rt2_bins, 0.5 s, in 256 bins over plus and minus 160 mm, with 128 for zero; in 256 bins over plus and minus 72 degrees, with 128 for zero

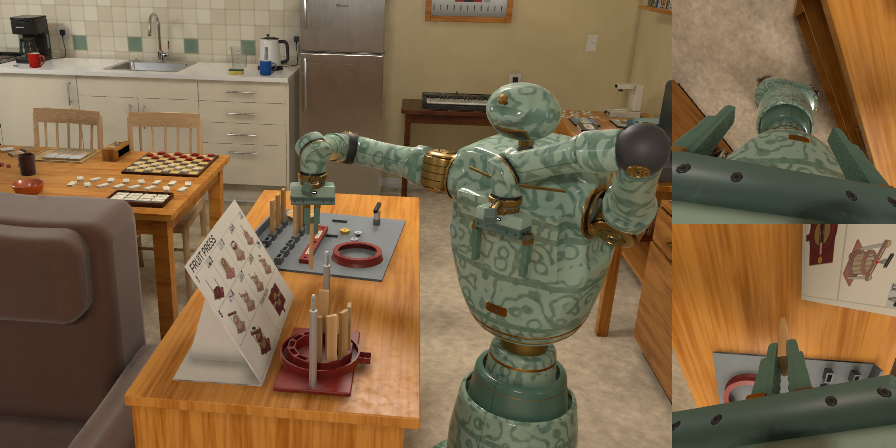R 380 -429 185, 1 -1 -100, 78 -62 2, 9. L 288 72 226, 0 0 -100, 0 -100 0, 110. Base. Camera 1534 828 832, -66 -67 -35, -72 70 2

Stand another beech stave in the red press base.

0 159 224 145 128 128 141 254 128 128 128 128 128 128 0 128 128 128
